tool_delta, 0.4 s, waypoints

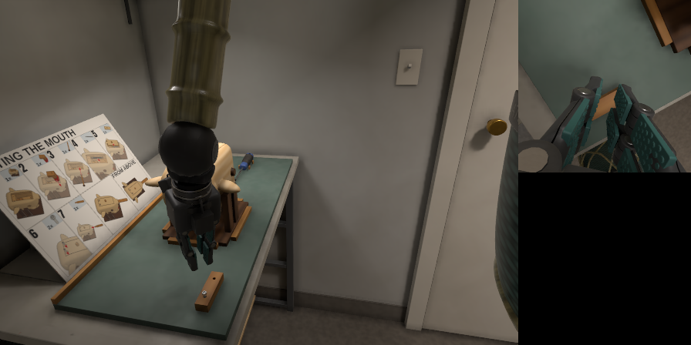R -136 398 513, -10 98 18, 85 -1 52, 18. Base. Camera 1329, -2 42 91, 100 4 0

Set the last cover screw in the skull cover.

R475490520500500500500 B500500500
